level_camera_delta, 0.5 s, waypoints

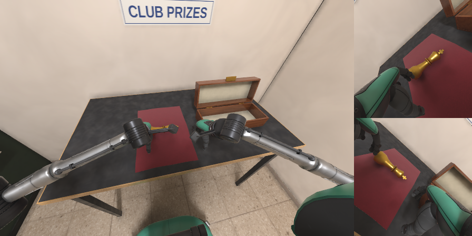R 112 435 308, -1 100 2, -29 -2 96, 78, tips 15 0 124, 24 94 126, 6 93 125, -10 40 66, -22 39 59. L -116 439 297, -5 100 1, 23 2 -97, 78, tips 15 0 125, 24 -93 126, 6 -93 126, -10 -40 66, -21 -39 59. Base. Camera 518, 2 70 71, 100 -2 0

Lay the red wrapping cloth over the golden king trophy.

R460560492501500500501t500499500m500500500r500500500l500500500 L476555457501515496500t500501500i500500500r500500500l500500500 B500500500
